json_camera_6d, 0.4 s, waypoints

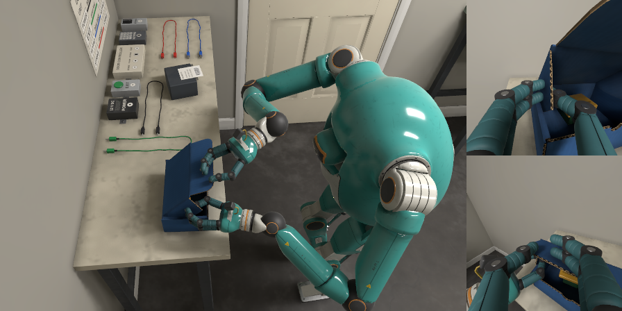R -64 49 1020, -79 59 -19, -60 -64 48, 18, tips 0 -18 145, 12 17 147, -12 17 146. L -120 157 1067, -98 -15 13, 20 -79 58, 0, tips 0 9 145, 12 -6 145, -12 -8 146. Base. Camera 1047, 1 -62 -78
{"right": {"position": [-0.064, 0.049, 1.020], "rotation": [-0.162, -0.491, -0.856, -0.597, -0.642, 0.481], "gripper": 0.018, "thumb": [0.000, -0.018, 0.145], "index": [0.012, 0.017, 0.147], "middle": [-0.012, 0.017, 0.146]}, "left": {"position": [-0.120, 0.157, 1.067], "rotation": [-0.021, -0.598, -0.802, 0.197, -0.788, 0.583], "gripper": 0.000, "thumb": [0.000, 0.009, 0.145], "index": [0.012, -0.006, 0.145], "middle": [-0.012, -0.008, 0.146]}, "base": [0.000, 0.000, 0.000]}

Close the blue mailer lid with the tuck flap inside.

{"right": {"position": [-0.071, 0.082, 1.062], "rotation": [-0.167, -0.491, -0.855, -0.597, -0.640, 0.484], "gripper": 0.018, "thumb": [0.000, -0.018, 0.146], "index": [0.012, 0.017, 0.147], "middle": [-0.012, 0.017, 0.146]}, "left": {"position": [-0.120, 0.156, 1.065], "rotation": [-0.015, -0.598, -0.801, 0.196, -0.788, 0.584], "gripper": 0.000, "thumb": [0.000, -0.004, 0.138], "index": [0.012, 0.000, 0.143], "middle": [-0.012, 0.000, 0.143]}, "base": [0.000, 0.000, 0.000]}
